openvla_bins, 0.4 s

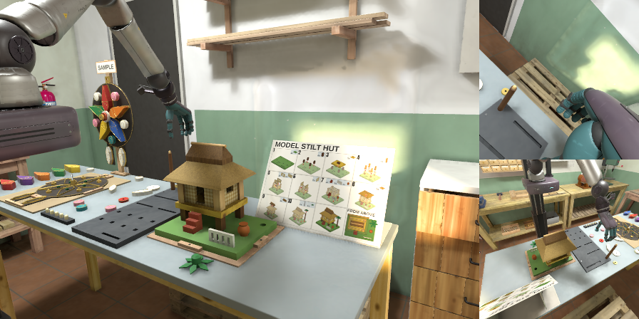R -241 -101 1290, 4 98 19, 40 -19 90, 70, tips 15 4 124, 21 90 126, 4 89 126, -13 90 122, -27 88 110. Base. Camera 455, -4 -97 -23

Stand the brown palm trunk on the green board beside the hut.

96 142 191 125 119 127 187 128 128 128 128 128 128 128 128 128 128 128 128 128 128 128 128 128 128
